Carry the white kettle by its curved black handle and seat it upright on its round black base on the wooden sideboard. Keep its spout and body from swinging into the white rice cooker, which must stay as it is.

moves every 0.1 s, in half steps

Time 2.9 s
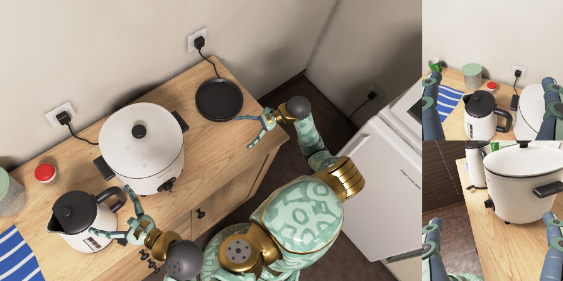C564 R537728368409528468468505595083t500451596i500549597e604770367 L462668296419518556557501582083t500550596i500451597e493699223

R503498499 L503498499
R509498501 L501496505504500498500
R518498501499500502500 L499494513510502492500
R527498502499498502500 L493492526518504485500
R533496504499498502500 L489490538527506479500
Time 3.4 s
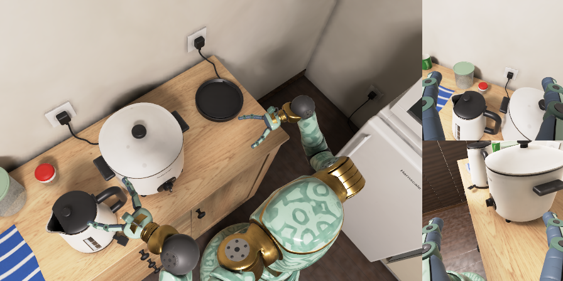C564 R541728369409527468468505594083t500450596i500549597e606770367 L461667300421518559558488581083t500550596i500451597e491697225

R535496505498498503500 L487488548534508471500
R536496506498498503500 L486484554540510466500
R537496504497498501500 L485484556544510461500
R536494503497498501500 L484486553544512459500
R535496505499498502500 L485488552542514458500
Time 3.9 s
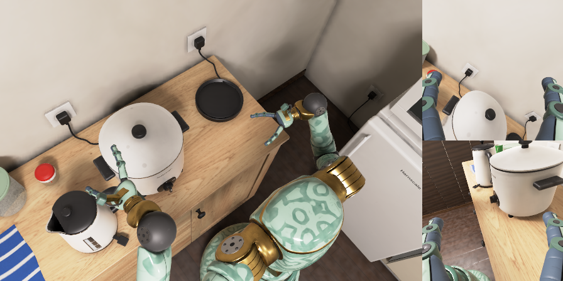C564 R550727370410525465466507594083t500450596i500549597e612770364 L456663316435519574552441561083t500550596i500451597e485692232

R535496505498496503500 L487490548541514455500
R537496504 L487492544538516453500
R537496504497498501500e510502492 L488494539537516455500
R535496505497498501500 L490496536535516454500
R535496505498498503500 L492498533533518452500
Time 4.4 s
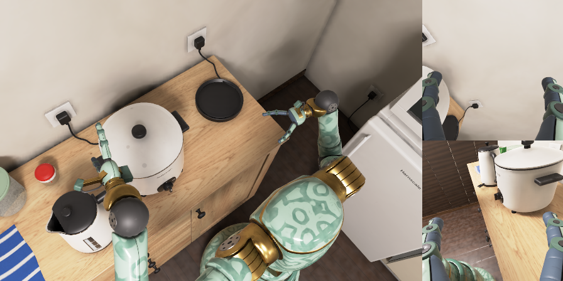C564 R559726372410523463464508593083t500450596i500549597e616771362 L453662328455515588524407528083t500550596i500451597e481690237

R535496505498498503500 L494500529532518451500
R536496503 L494502525532520451500
R536496503499498502500 L494504522530520450500
R535496505499498502500 L496504519528520449500
R536496506496498502500 L498508515526522450500
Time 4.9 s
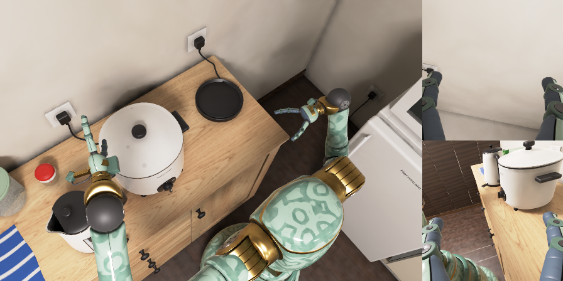C564 R568725373410520461462509592083t500450596i500549597e620770360 L451663335478505597479402500083t500550596i500451597e476694241

R536496506 L500510512524524449500
R535496505499498502500 L499512509522522448500
R536496503499496502500e527490493 L501516505522522448500
R536496503496496502500e533488492 L501518503520524447500
R536494503 L503520499518526448500
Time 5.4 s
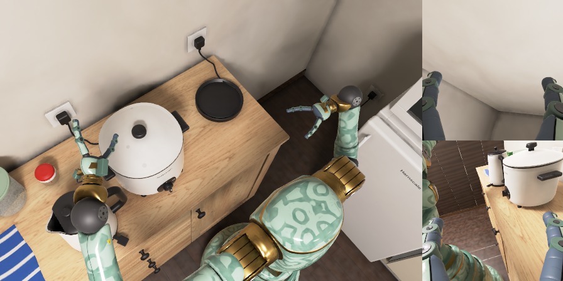C564 R578724374411517458459511591083t500450596i500549597e626769358 L451667337499490600434426492083t500550596i500451597e472702243

R533496504499498502500 L504522498518526448500
R528496503499498502500 L506524494516524447500
R520498502 L508526491514524446500
L509528489514526446500
L507532488513526444500
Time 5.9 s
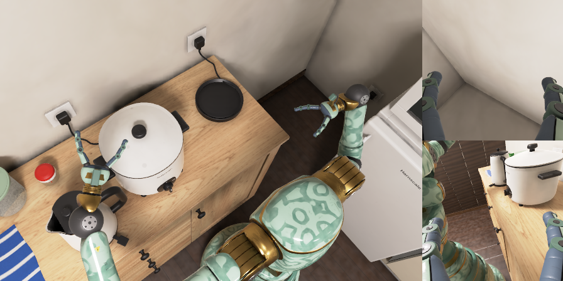C564 R583724375411516457459511590083t500450596i500549597e628768358 L452675335513473595405469504083t500550596i500451597e471713243

R501498498 L507534485510524445500
L509536482508524444500
L511538481508524444500
L511540478506522443500
L511544478504522444500
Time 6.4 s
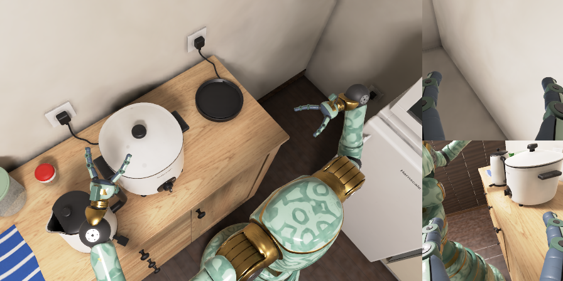C564 R582724375411517457459511590083t500450596i500549597e628768358 L454685331514458590405521525083t500550596i500451597e473728241

L512546477504520444500
L512548477505518442500
L512552477503516441500
L509554477501516440500
L509556477501514440500
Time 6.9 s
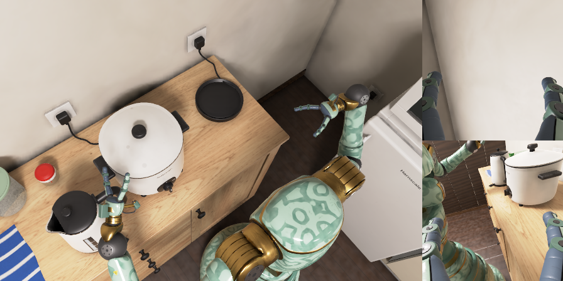C564 R582724375411516457459511590083t500450596i500549597e628768358 L456700325503451587436566539083t500550596i500451597e483742236

L511558478500510442500
L511560478499506441500
L508562479500504439500
L507566481500502439500
L508568484500498439500
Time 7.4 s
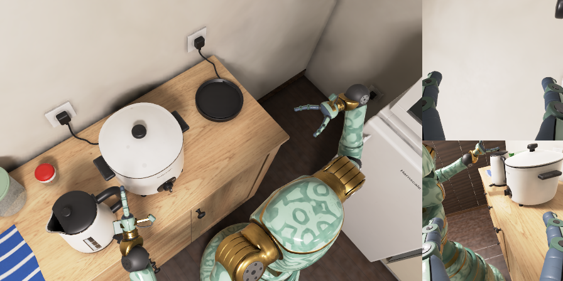C564 R583724375411516457459511590083t500450596i500549597e628768358 L457718319479457588484590541083t500550596i500451597e497750230

L507568485501494440500
L505570489501490440500
L504572493500486442500
L502574497500482442500
L501554498500484458500
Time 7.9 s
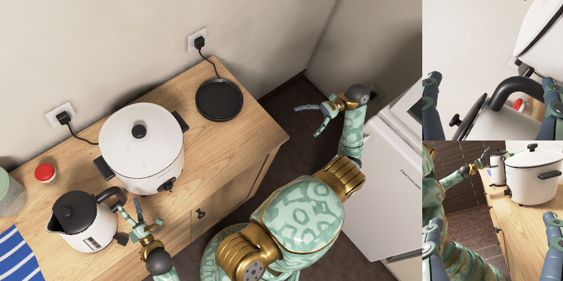C564 R583724375411516457459511590083t500450596i500549597e628768358 L457738317449476582529586543083t500550596i500451597e513761231

L501522498501492482500
L501504498
hold
hold
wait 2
R502498497 L500496496
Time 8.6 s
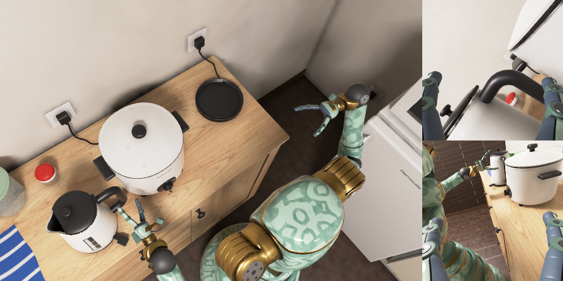C564 R583724375411516457459511590083t500450596i500549597e628768358 L457739317446478581531584544083t500550596i500451597e516764233

hold
hold
L500504500500498496500
L499532502502488478500
L498560503503476460500
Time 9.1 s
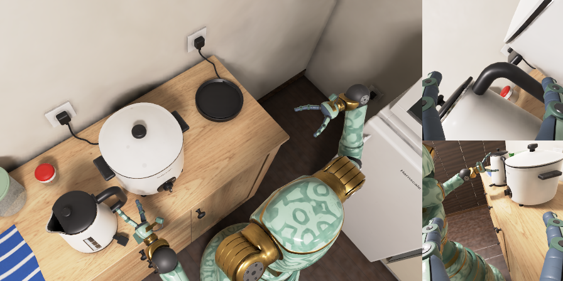C564 R583724375411517457459511590083t500450596i500549597e628768358 L457744317439484577538580547083t500550596i500451597e519766235

L498566508504472455500
L497558510504474463500
L496542507504480474500
L497526505502488485500
L499512502501494491500
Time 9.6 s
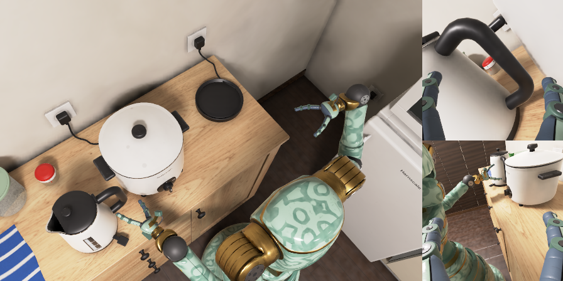C564 R583724375411516457459511590083t500450596i500549597e628768358 L456756320424500565548567557083t500550596i500451597e533778253

hold
hold
hold
L490498505t500491500i500512500
L478500517t500488500
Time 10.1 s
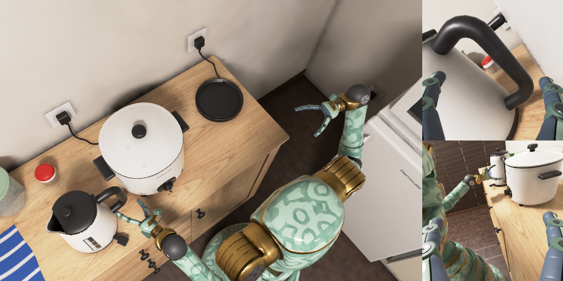C564 R583724375411516457459511590083t500450596i500549597e628768358 L454756321423500564548567557076t500544597i500457598e533779254

L468500530t500489500i500511500
L461500537t500492499i500509499
L458498538t500494500i500504500
L462498536t500495500i500504500
L471500529t500495501i500515499
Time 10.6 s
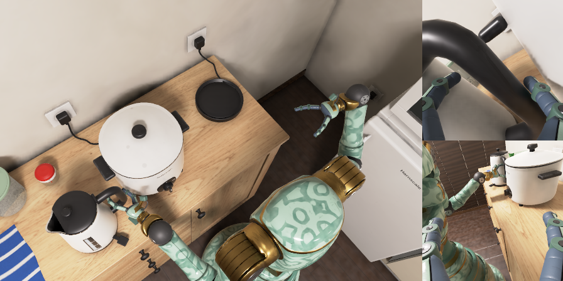C564 R583724375411516457459511590083t500450596i500549597e628768358 L444756331423500564548567557053t500532597i500468597e522781265

L479498520499500502500t500480497i500536489
L488500512492508509500t500465487i500547472
L496500507483516516500t500506500i500487502
L499498502481522519500t500520502i500469509
L503496499481526519500t500526503i500459509
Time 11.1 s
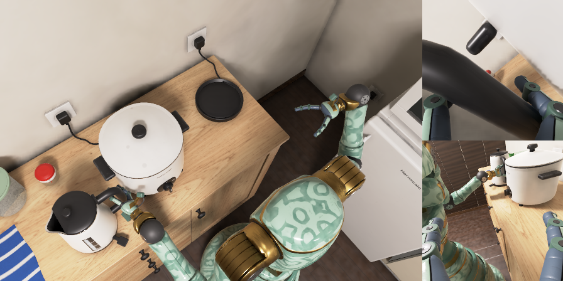C564 R583724375411516457459511590083t500450596i500549597e628768358 L442756334432500573546578543040t500529596i500478597e512778260

L504494500481526519500t500511500i500482501
L503494502484524518500t500501500i500495500
L502492501488516516500t500496500
L499486497493508512500t500495500i500502500
L499476495495502509500t500489500i500510499
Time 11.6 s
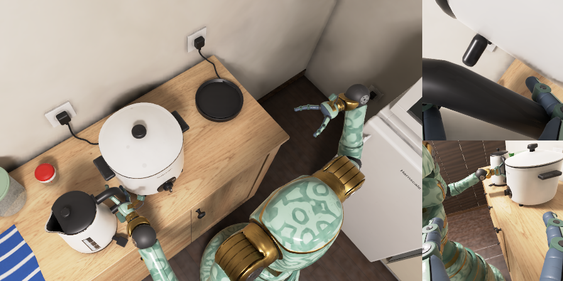C564 R582724375411516457459511590083t500450596i500549597e628768358 L442755335444500583541587528053t500535596i500470597e501769248

L498464492495500509500t500481498i500522495
L496456488495500509500t500474496i500529491
L495452485t500485498i500513496
L494452482t500492500i500500501
L494452482t500499501i500491503
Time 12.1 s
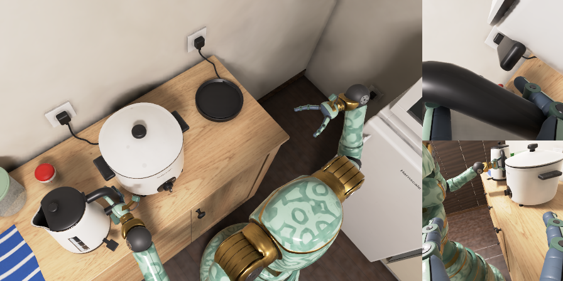C564 R582724375411517457459511590083t500450596i500549597e628768358 L440745331444499583540587528026t500525595i500488594e497765245

L496460488t500501501i500490503
L500472493t500500501i500490502
Lt500500501i500489501
Lt500500501i500489501
Li500488500
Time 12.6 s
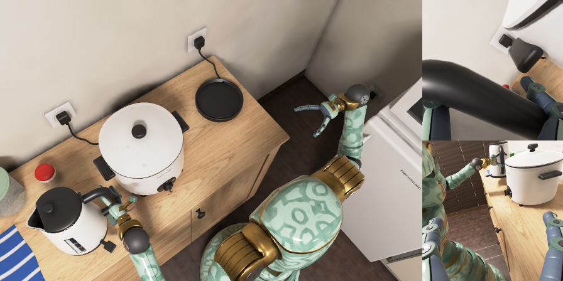C564 R582724375411517457459511590083t500450596i500549597e628768358 L440741330444499583540587528036t500530596i500483597e495762243

L503492499t500499500
Lt500499500i500488500
L503482499
L502470497i500488500
L504446498t500499500
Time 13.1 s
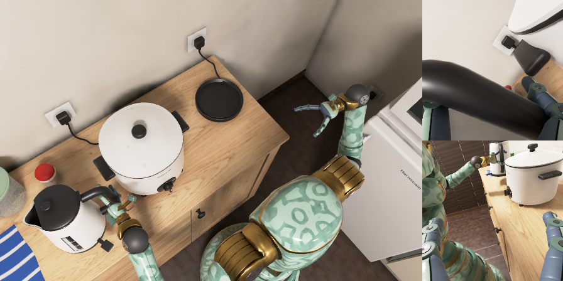C564 R582724375411517457459511590083t500450596i500549597e628768358 L439738330444500583541587528037t500531596i500483597e493761243

L505426499493498508500i500488500
L511406502492496509500
L517394506492496509500
L527388514493496508500
L537390520i500488500
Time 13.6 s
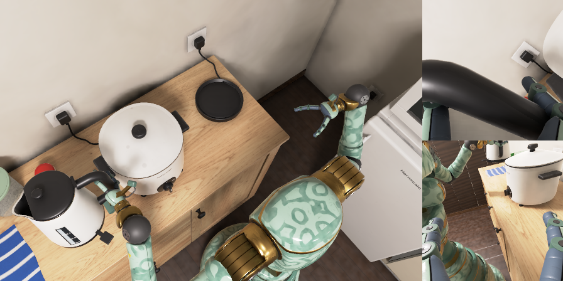C564 R582724375411517457459511590083t500450596i500549597e628768357 L443712332441500581540587529038t500531596i500482597e481753248

L550396530
L557406537e433394522
L556424534e447398522
L551438531e460442551
L554446535e466476587
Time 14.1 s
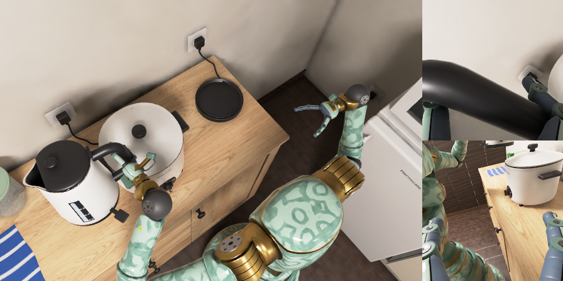C564 R582724375411517457459511590083t500450596i500549597e628768357 L457693341441500581540587529039t500531596i500482597e466733258

L570444547492504509500e468482619
L583444555491506511500e478472636
L589448561490508513500e492464638
L591456562492508514500e507460628
L591464562494510510500e518460616
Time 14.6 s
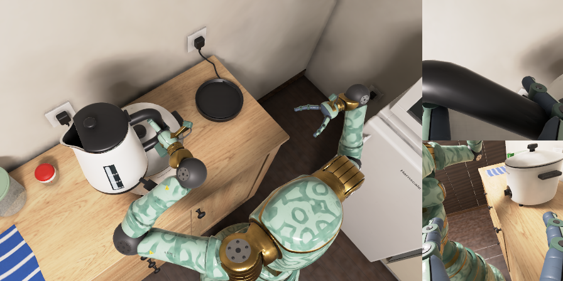C564 R583724375411517457459511590083t500450596i500549597e628768357 L478682358446499584538589526040t500531596i500481597e463726293

L591470562493510508500e527460603
L591478562493512508500e536464594
L589482561492514509500e541468583
L588488563492514509500e543472573
L588492560493514508500e545478565
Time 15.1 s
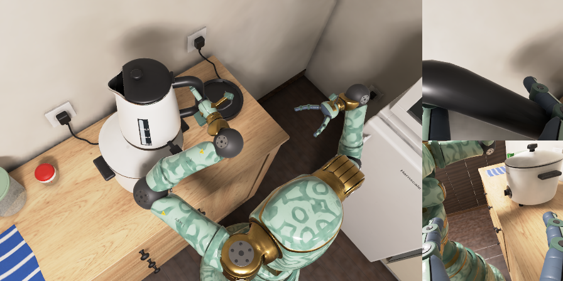C564 R583724375411516457459511590083t500450596i500549597e628768357 L503678376455500590541589521041t500533596i500481598e475718319

L588498560493518508500e546484556
L585500563495520509500e545490549
L584506565495520509500e546498544
L583512564498520508500e546504540
L580518565498522508500e541508532
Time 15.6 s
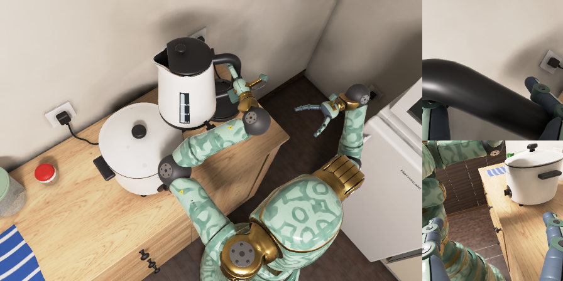C564 R583724375411516457459511590083t500450596i500549597e628768358 L526682394472501596544589512043t500534595i500480597e489717333

L578524564498524508500e538510526
L574534563496524507500e540516522
L569544560496524507500e536524517
L564556557498524508500e526526511
L556564555499524509500e524532507
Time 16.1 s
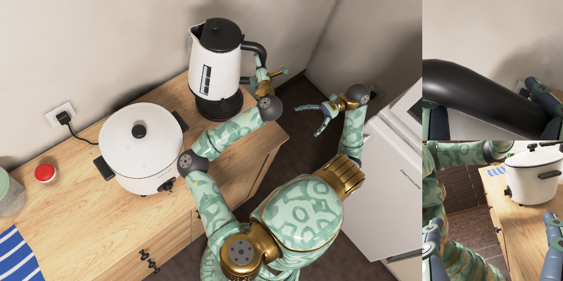C564 R583724375411516457459511590083t500450596i500549597e628768357 L546696412494502600546589502043t500534595i500480597e501723340

L546574551499524509500e520538502
L537582543499522509500e515540498
L527590537499520509500e511544493
L516594531500518507500e509546489
L506598525500514507500e507546485
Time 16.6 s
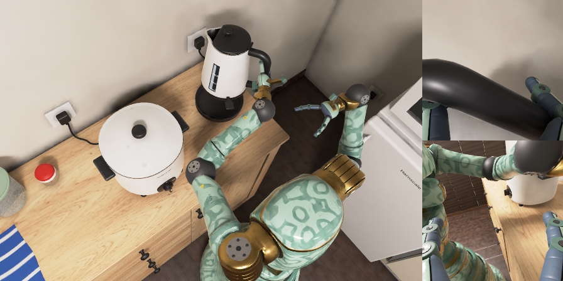C564 R583724375411516457459511590083t500450596i500549597e628768357 L555721424512502599546588492043t500534595i500480597e506736339

L500596519502512508500e508544484
L495584511501510510500e507538485
L494566506501506510500e506530487
L496540500e505518491
L497520498502502508500e502506497
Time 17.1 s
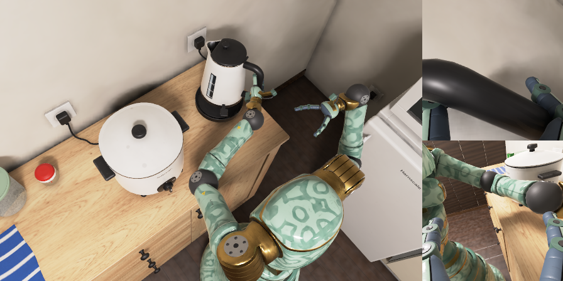C564 R583724375411516457459511590083t500450596i500549597e628768357 L554741427519503598546588489043t500534595i500480597e509748334

L499504497e500498500
L499496497e499494502
L500492496503500511500e498492503
Le498492503
Le497490505
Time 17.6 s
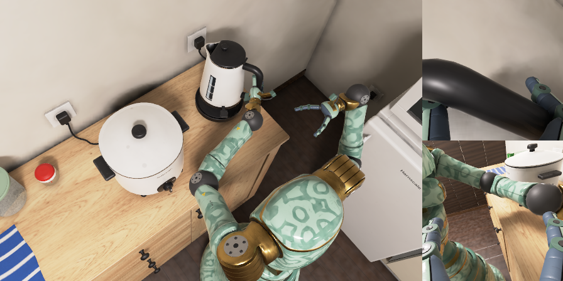C564 R583724375411516457459511590083t500450596i500549597e628768357 L554741427519503598546588489043t500534595i500480597e509749334

Le497490505
Le498492503
Le498492503
Le498492503
Le500492504
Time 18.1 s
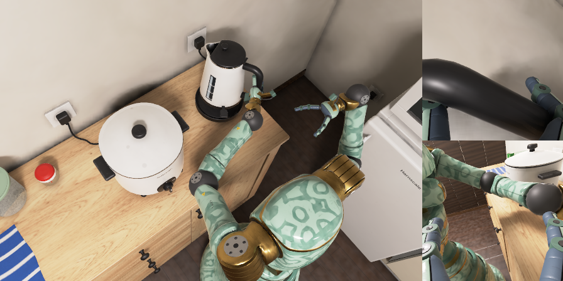C564 R583724375411516457459511590083t500450596i500549597e628768358 L554741427519503598546588489043t500534595i500480597e509749334

Le499492502
L500496493e497494501
L497498489e491496499
L493500484e488500497
L491500483503500511500e486502492
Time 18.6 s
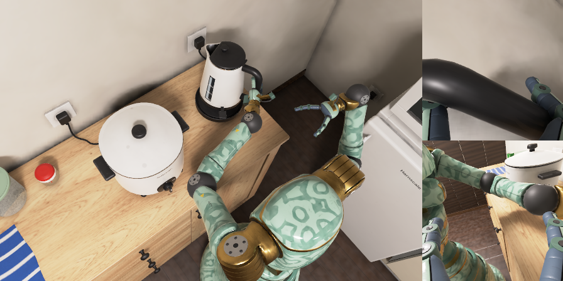C564 R583724375411516457459511590083t500450596i500549597e628768358 L553743425519503598545588489044t500534595i500480597e507750333

L489506479e486504489
L490510478505500510500e485508486
L493518481507500511500e491512488
L497518489506500513500e500510493
L503510499504500512500e506502501
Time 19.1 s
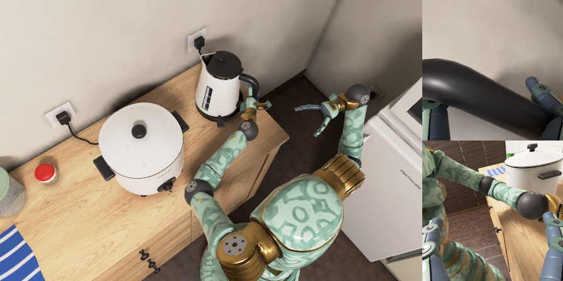C564 R583724375411516457459511590083t500450596i500549597e628768357 L551748422519501598543590491044t500534595i500480597e505754329

L506504509e511494509
L508500507e508492510
L502500501e503494507
L497502493503500511500e497496501
L496504488501500510500e492498498
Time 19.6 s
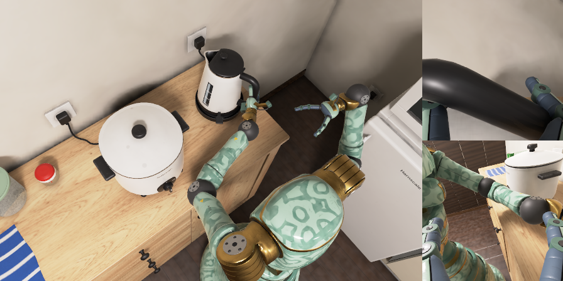C564 R583724375411516457459511590083t500450596i500549597e628768357 L552750423519500598543590492044t500534595i500480597e507755329

L497504486500500507500e493502496
L498504487501500503500e496504495
L498502492499500497500e500504496
L499502495498500492500e505506496
L502504497498500485500e508508498
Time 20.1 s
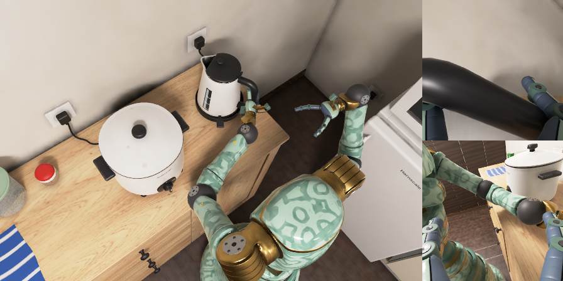C564 R583724375411516457459511590083t500450596i500549597e628768357 L552751421519500598550586491045t500531596i500474597e508758327

L502502497495500478500e511508497
L500502496494500475500e512510496
L499504497493500465500t500501500i500497499e512510496
L499502497494500468500i500498500
L499496497496500479500i500498500
